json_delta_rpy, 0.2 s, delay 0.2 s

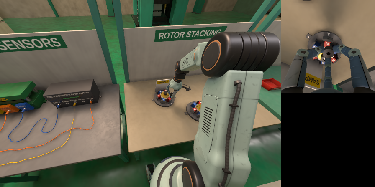R 482 -142 125, 0 0 -100, -18 98 0, 26, tips 0 -19 146, 19 11 145, -18 10 146. Base. Camera 47 196 700, 64 -12 -76, -18 -98 0

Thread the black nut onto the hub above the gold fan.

{"arm": {"position": {"x": -28.0, "y": -45.9, "z": -0.4}, "rotation": {"roll": -0.1, "pitch": 0.0, "yaw": 4.2}, "grip": 0.08}}
